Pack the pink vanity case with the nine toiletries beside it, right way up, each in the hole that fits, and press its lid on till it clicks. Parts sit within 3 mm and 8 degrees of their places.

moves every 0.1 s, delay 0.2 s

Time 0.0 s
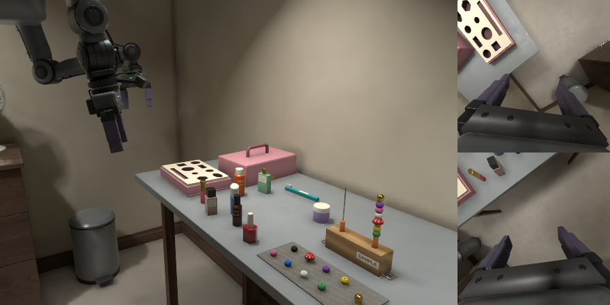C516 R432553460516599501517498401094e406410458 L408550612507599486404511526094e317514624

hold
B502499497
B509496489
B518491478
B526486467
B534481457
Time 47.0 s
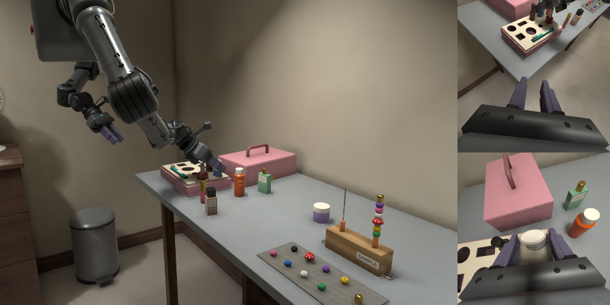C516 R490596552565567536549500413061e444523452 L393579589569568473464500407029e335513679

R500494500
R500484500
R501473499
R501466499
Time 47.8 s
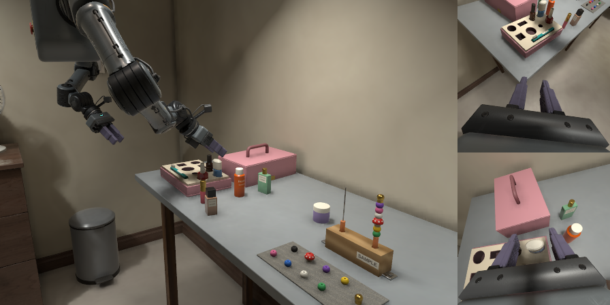C516 R492578550565567536548500412063e447515446 L392579589569568473463500407029e335513679

R534496462501504499500
R536502461500504499500
R536506461500504499500
R537508460501505499500
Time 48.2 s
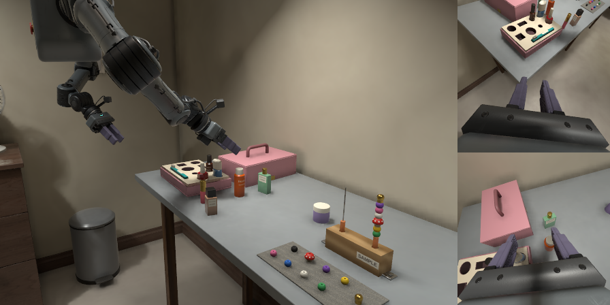C516 R506576535568566533544500410069e448502437 L393579589569568473463500407029e335513679

R536510460501506499500
R536511461500505499500
R536511461500505499500
R537510461500505499500
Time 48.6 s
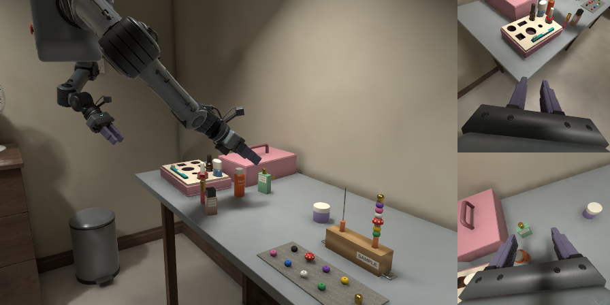C516 R522580517571564529537500407069e449496434 L393579589569568473463500407029e335513679

R536510461500505499500
R536511461500506499500
R535511461500506499500
R535510461500505499500
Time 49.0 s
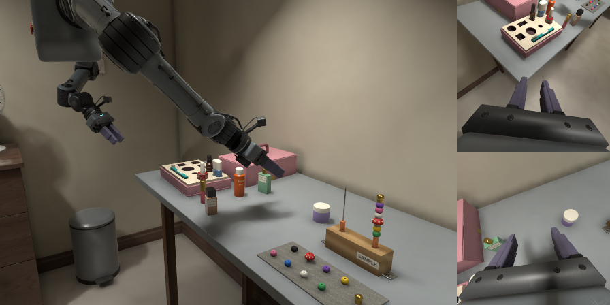C516 R538585499574563523530500405069e449495434 L393579589569568473464500407029e335513679

R532509464500504499500
R528508470500503500500
R521507478500502500500
R513504485
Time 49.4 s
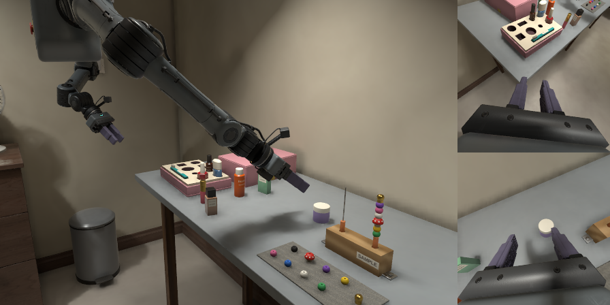C516 R551589484576562519524500403069e450497436 L393579589569568473464500407029e335513679

R507502492
R502501497
hold
hold
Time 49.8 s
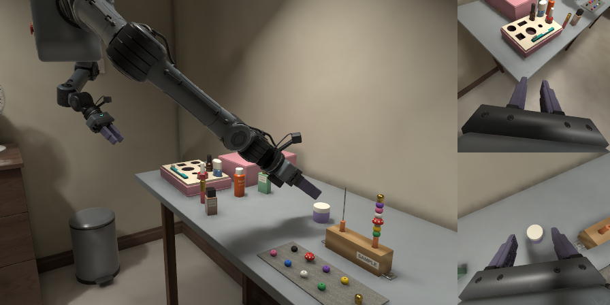C516 R555590479576562518523500403069e451499437 L393579589569568473464500407029e335513679

R500500500
R503504501
R507510502
R511517504
R516523505
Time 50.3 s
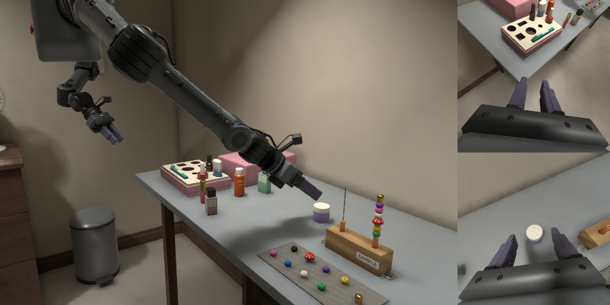C516 R557593480576562518523500403069e452501439 L393579589569568473464500407029e335513679

R516524505
R514522505
R511517503
R507511502
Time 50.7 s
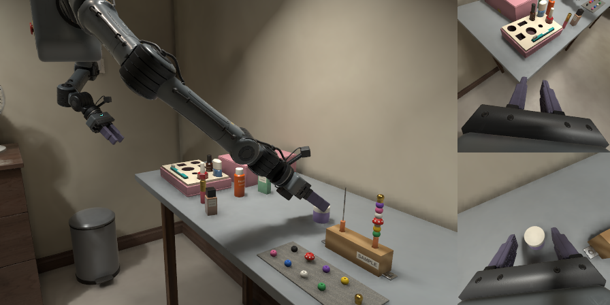C516 R563603482576562518523500403069e455511449 L393579589569568473464500407029e335513679

R504506500500500500460
R502504499500500500460
R501502500500500500460
hold
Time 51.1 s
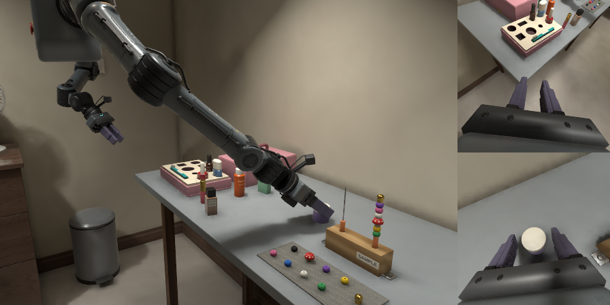C516 R565606482576562518523500403069e457514454 L393579589569568473464500407029e335513679

hold
R500499500500500500460
R500499500500500500460
R501499500500500500490
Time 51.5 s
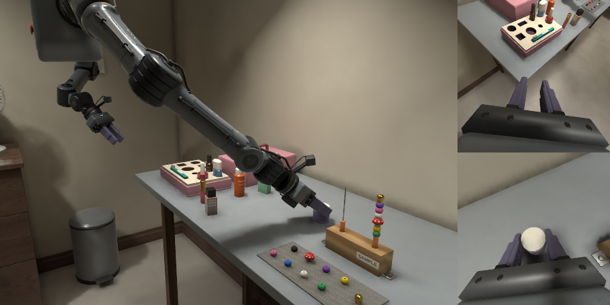C516 R566606482576562518523500403045e457514454 L393579589569568473464500407029e335513679

R501500500500500499490
R500500500500500499490
hold
hold
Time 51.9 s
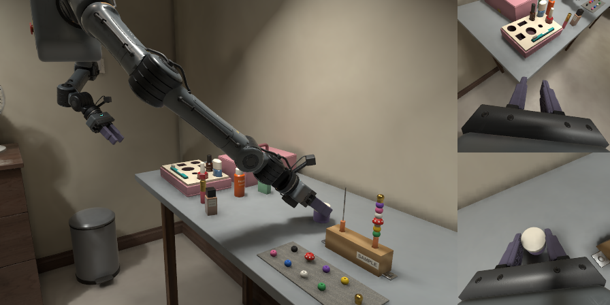C516 R566606482576562518523500403045e457514454 L393579589569568473464500407029e335513679

hold
hold
R500499499
hold
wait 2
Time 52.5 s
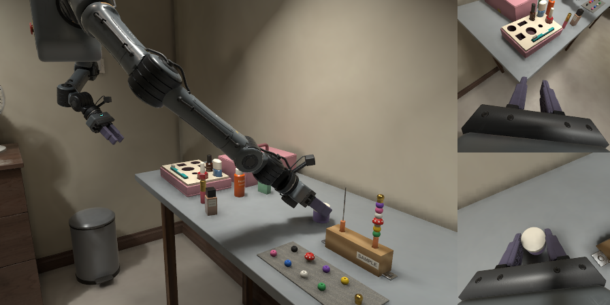C516 R566606482576562518523500403045e457514454 L393579589569568473464500407029e335513679

R500491500
R499480501
R496468503
R490462508
R481462517500499500500
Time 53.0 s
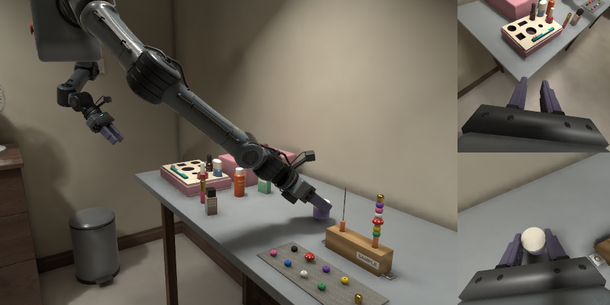C516 R565600482576562518523500403045e456508448 L393579589569568473463500407029e335513679

R473467524500497500500
R466474529501495500500
R463480532501494500500
R461486534500493500500
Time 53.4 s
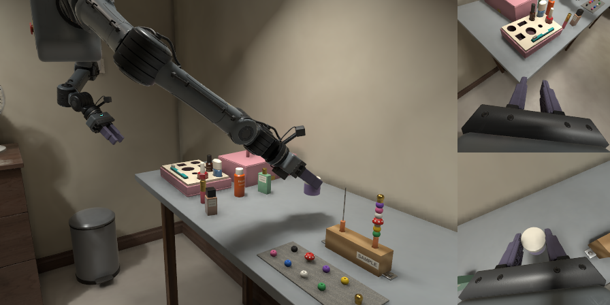C516 R556584491576562520526499403045e452497437 L393579589569568473463500407029e335513679

R461490535500492500500
R460493535500492500500
R460495534500492500500
R460496534500492501500
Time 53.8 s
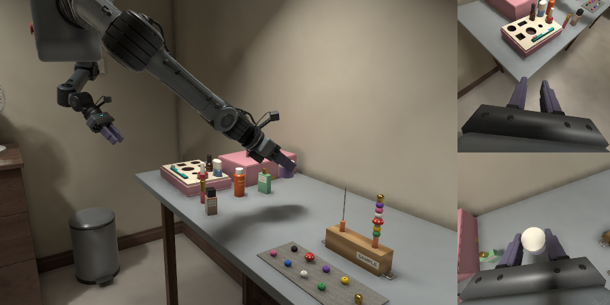C516 R539579506573562528536500407045e450493433 L393579589569568473463500407029e335513679

R460496535501493500500
R460496536501493500500
R459497535500492500500e500508503
R460496534500492500500e500509504
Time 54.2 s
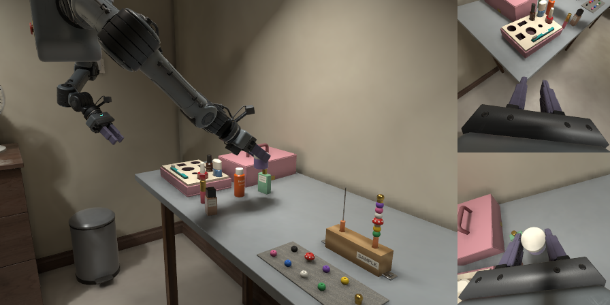C516 R521577521570562536546500411045e448494433 L393579589569568473463500407029e335513679

R460496534500492500500e498514506
R459497535500492500500e497517507
R459497535500493500500
R460496535500493500500
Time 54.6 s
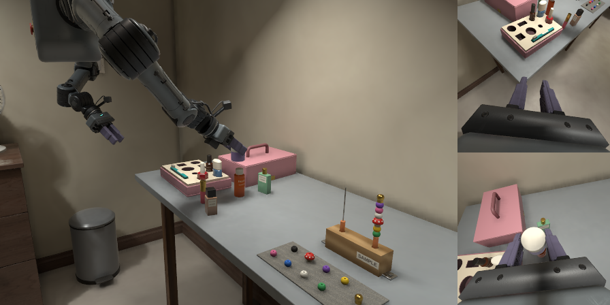C516 R503575537565562544556500417045e448500436 L393579589569568473464500407029e335513679

R459497535501492500500
R459499534501492500500
R459502534500492500500
R460506534500493500500
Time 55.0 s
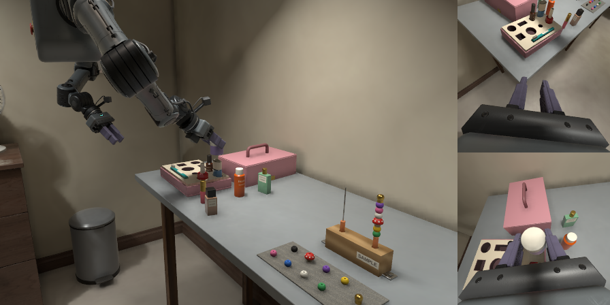C516 R486574552559562551565500424045e445511441 L393579589569568473464500407029e335513679

R461512533500494500500
R466519528500495500500
R473524522500497500500
R483527514
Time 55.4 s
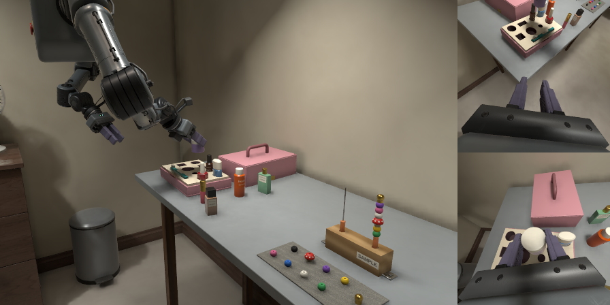C516 R469578567554562557573500431045e440525451 L393579589569568473464500407029e335513679

R491527507
R497520502
R499512500
hold
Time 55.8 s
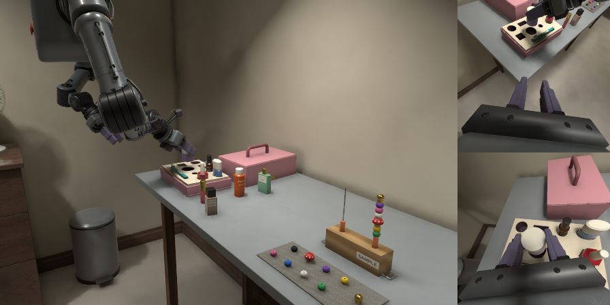C516 R462589573553562558574500433045e435531457 L392579589569568473464500407029e335513679

R500501500
hold
hold
R500503500
R500506499
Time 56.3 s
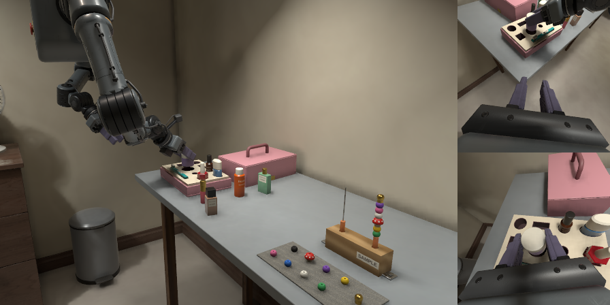C516 R462591573553562558574500433045e435532457 L393579589569568473464500407029e335513679

R499507499
R500507499
R500507500
R500507501
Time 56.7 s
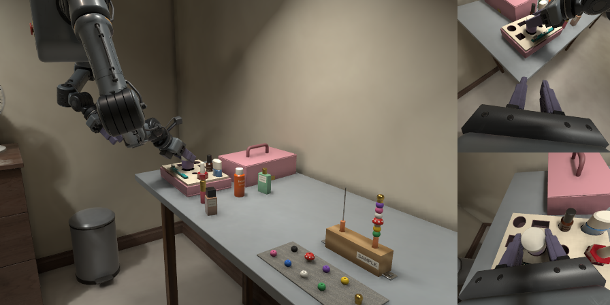C516 R462594572553562558574500433045e435532458 L393579589569568473464500407029e335513679

R500509500
R500510500
R499508500
R499505500
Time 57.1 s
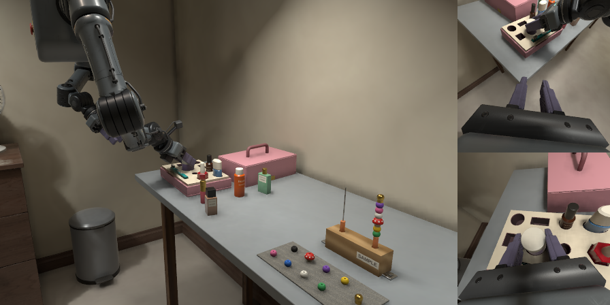C516 R462598573553562558574500433045e434533459 L393579589569568473464500407029e335513679

R500502500
hold
hold
hold
R500500500500499500516
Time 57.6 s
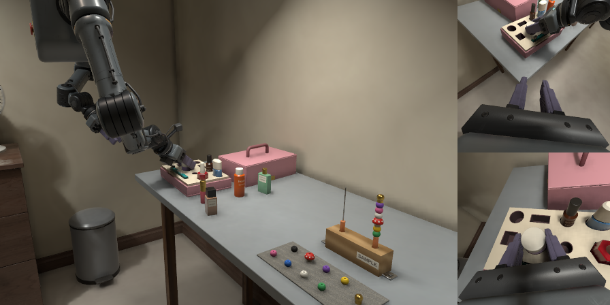C516 R462599573553562558574500433045e434533459 L393579589569568473464500407029e335513679

hold
hold
hold
hold
hold
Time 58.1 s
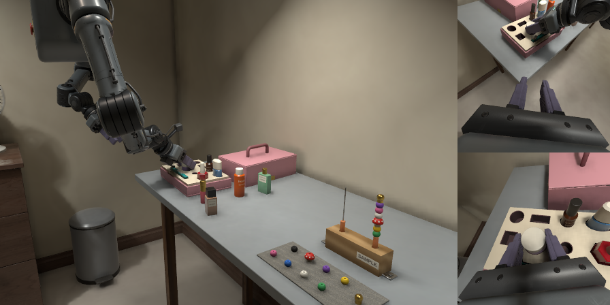C516 R462599573552562558575500433057e434533459 L393579589569568473464500407029e335513679

R500494499
R500485500
R501477500
R501472499
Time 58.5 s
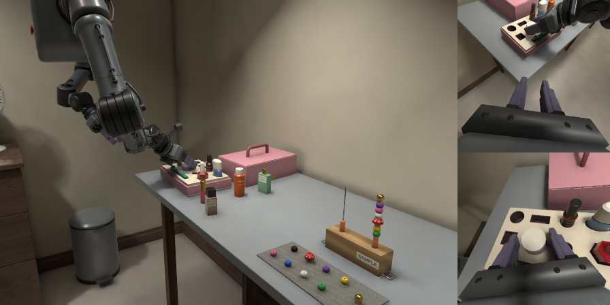C516 R462597572552562558575500433061e435532458 L392579589569568473464500407029e335513679

R505473494
R511478487500501500500
R520484478500502500500
R528489470500503500500
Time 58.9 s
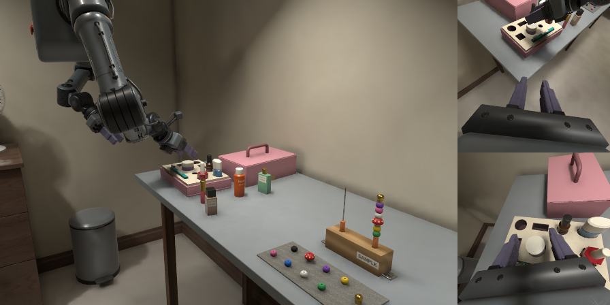C516 R463586571552562558574500433061e437528453 L392579589569568473463500407029e335513679

R532494464499505500500
R533498462499506501500
R533501462500505501500
R534503461500505501500
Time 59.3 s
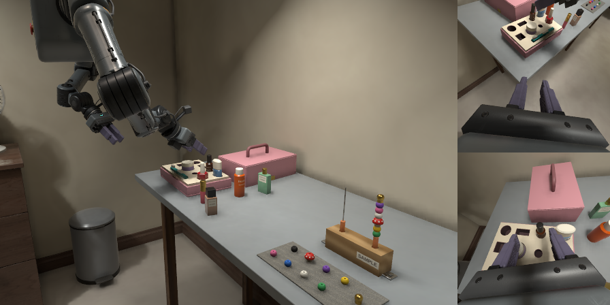C516 R475582557555563554570500429061e442515443 L393579589569568473463500407029e335513679

R533504461499506501500
R532504462499506501500
R530504465499505500500
R526504470499504500500
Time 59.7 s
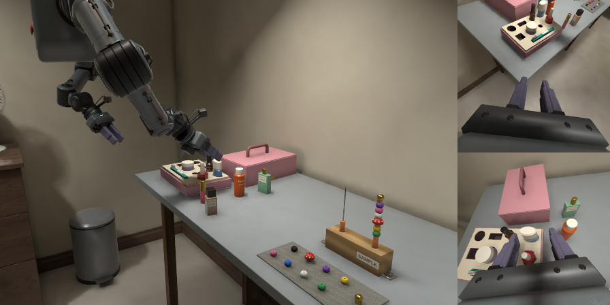C516 R489583539559564549564500423061e445502435 L393579589569568473463500407029e335513679

R520503477
R513502485500501500500
R507501491
R503500497
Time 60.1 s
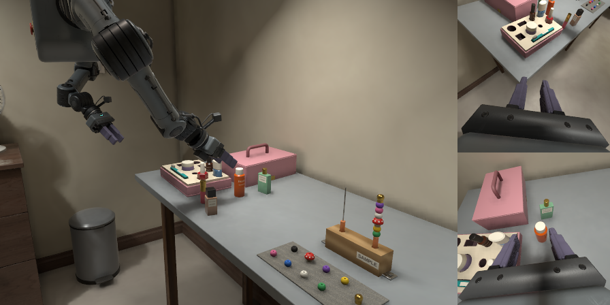C516 R500585527561565546560500420061e446496432 L393579589569568473463500407029e335513679

hold
hold
hold
R503508503
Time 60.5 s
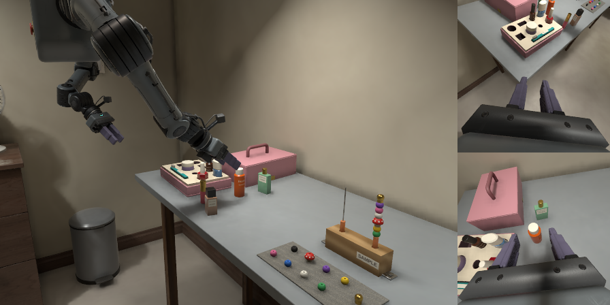C516 R501585526561565546560500420061e446495432 L393579589569568473464500407029e335513679

R507516506e504513509
R511522510e504519513
R514525511
R511524510
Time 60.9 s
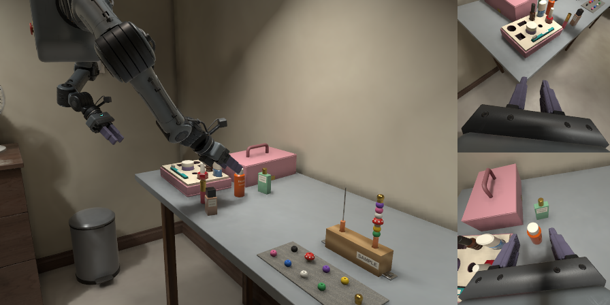C516 R504591528561565546560500420061e447501435 L393579589569568473464500407029e335513679

R509520508
R507514505
R505509503500500500460
R503505502500500500460
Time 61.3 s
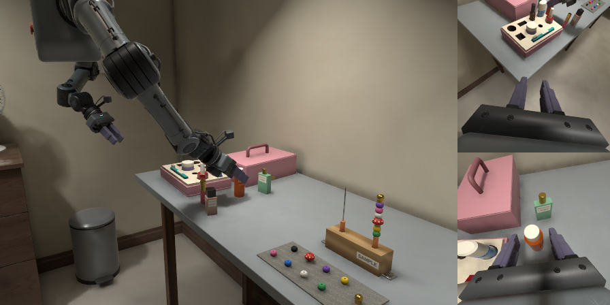C516 R508600532561565546560500420061e447509441 L393579589569568473464500407029e335513679

R501503501500500500460
hold
hold
R500500499500500501460
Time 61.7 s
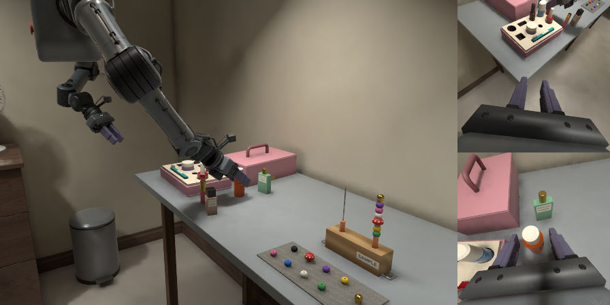C516 R509601532561565546560500420048e447510442 L393579589569568473464500407029e335513679

R500500500500500501465
R500500500
hold
hold
R500490500
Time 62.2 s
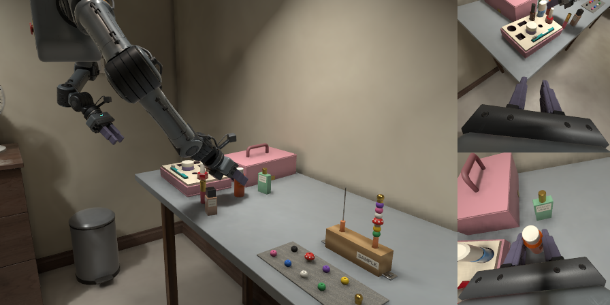C516 R509601532561565546560500420033e448510442 L393579589569568473464500407029e335513679

R499478500
R499465502
R497457505
R493454512
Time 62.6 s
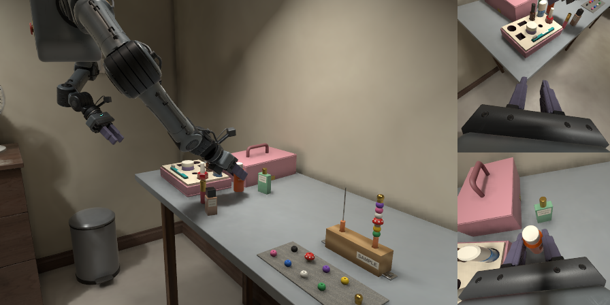C516 R509592533561565546560500420033e448505439 L392579589569568473463500407029e335513679

R488455519500499499500
R482461527500497499500
R477470532500495500500
R474479538501494500500
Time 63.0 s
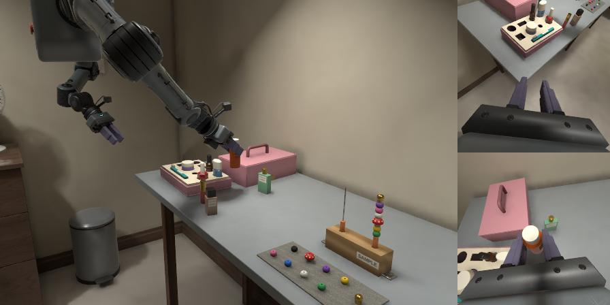C516 R504573540560565547561500421033e450498436 L393579589569568473463500407029e335513679

R472487542501494500500
R470495544500494500500
R470501543500494500500
R469505542500494500500
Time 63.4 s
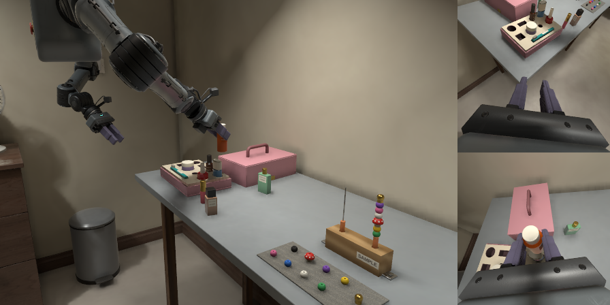C516 R492567558556565552568500427033e451507443 L393579589569568473464500407029e335513679

R470507542500494500500
R470509542500494500500
R471512542501494500500
R472517539501494500500e498524535
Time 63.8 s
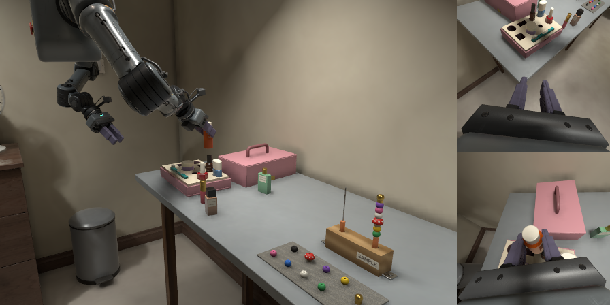C516 R479570577551565557575500434033e451522457 L393579589569568473464500407029e335513679

R475522534500495500500
R483525524
R489526515
R495521506
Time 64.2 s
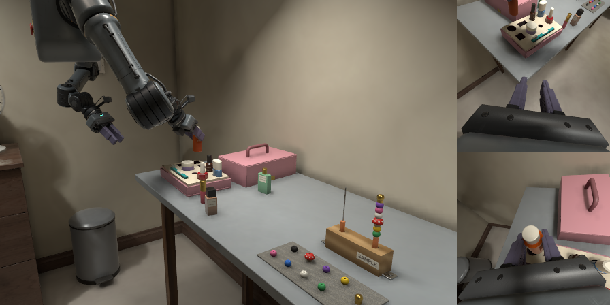C516 R469578591547565560579500439033e450529468 L393579589569568473464500407029e335513679

R499514501
R500507499
hold
hold
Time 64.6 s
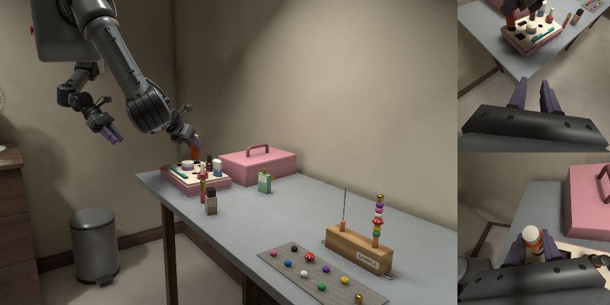C516 R467586594547565560579500439033e447533473 L393579589569568473464500407029e335513679

hold
R501502500
R500505500
R500507500500499500500
R500507500
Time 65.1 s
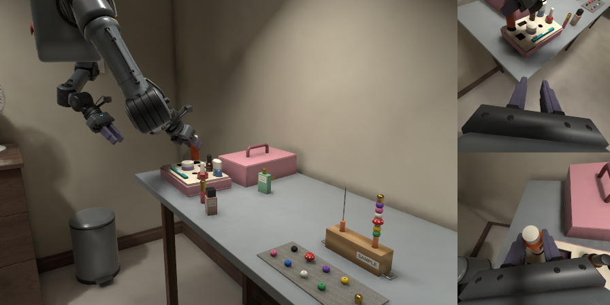C516 R467587594547565560579500439033e447533473 L393579589569568473464500407029e335513679

R500507499
R499508500
R499510500
R500513500
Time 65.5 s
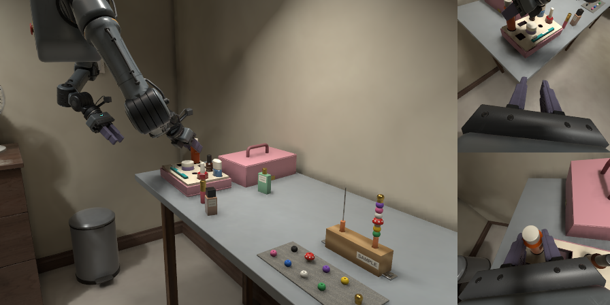C516 R467590594546565561579500439033e447534474 L393579589569568473464500407029e335513679

R500515500
R500514500
R500510500
R500505500
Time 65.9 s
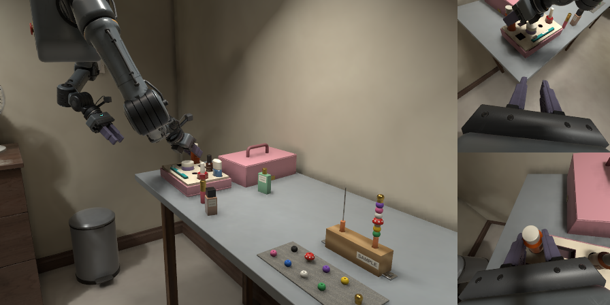C516 R467596594546565561579500439033e446535475 L393579589569568473464500407029e335513679

hold
hold
R500500500500500500518
hold
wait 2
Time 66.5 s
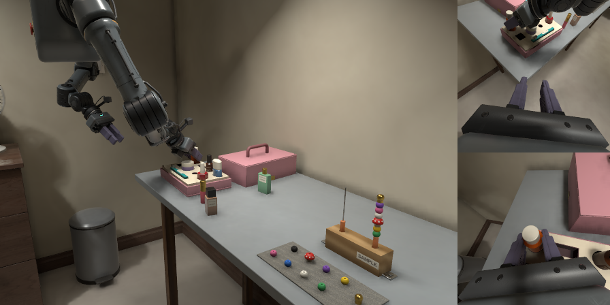C516 R467598594546565561579500439033e445535475 L393579589569568473464500407029e335513679

hold
hold
R500499499
R498491496
R495481492
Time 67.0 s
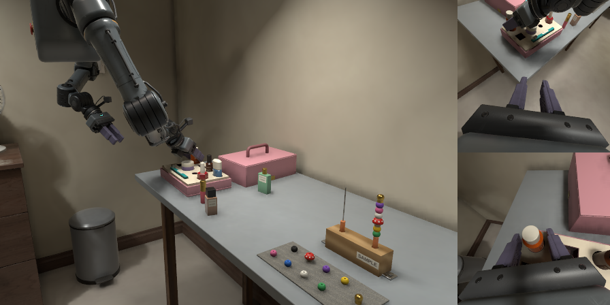C516 R467598594546565561579500439051e445535475 L393579589569568473464500407029e335513679

R492473487
R491469483500501500492
R494472473500502500500
R497478464500503500500
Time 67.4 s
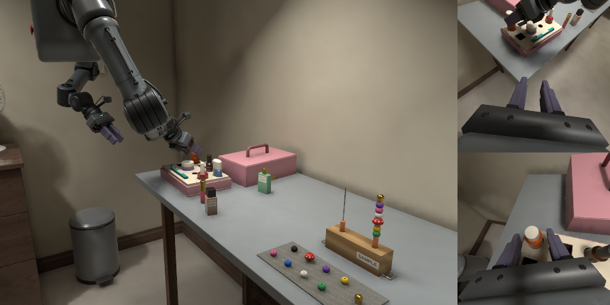C516 R465589589546565561579500439051e446532469 L393579589569568473463500407029e335513679

R501487455499505500500
R504494450499507501500
R506499449499507501500
R508502449499508500500
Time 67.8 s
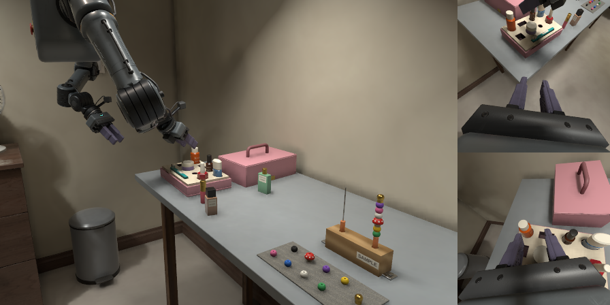C516 R463581572550566557576500434043e445524454 L393579589569568473463500407029e335513679

R509504449499508500500
R508505449500508501500
R509505448500508501500
R509505448499508500500
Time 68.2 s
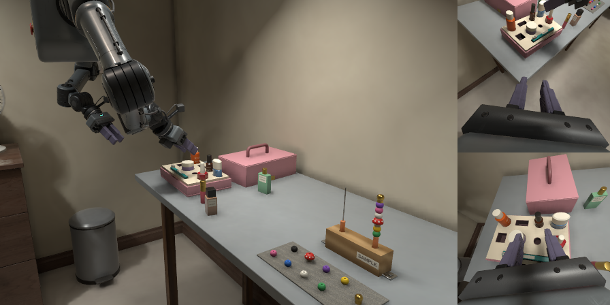C516 R466581550555567550567500426043e443512440 L392579589569568473463500407029e335513679

R508505449499508500500
R507505451499507501500
R507504457499506501500
R506504464500504500500
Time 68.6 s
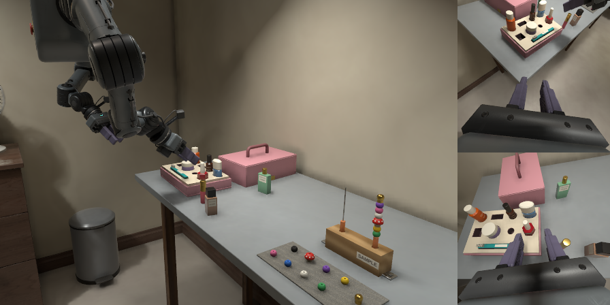C516 R469584527560568543558500419043e441498431 L392579589569568473463500407029e335513679

R504503475500502500500
R502502484
R501500493
hold
